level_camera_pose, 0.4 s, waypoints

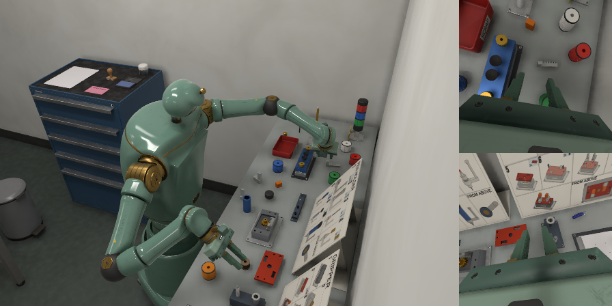R -4 998 776, 69 67 -28, -38 0 -93, 26. L 400 1052 1403, 19 85 49, 93 0 -36, 45. Base. Camera 1157, -2 59 81, 100 4 0
R499749444569567472462500407026 L600763601519585549593500464045 B500500500

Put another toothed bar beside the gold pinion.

L607771611511582557598500481045
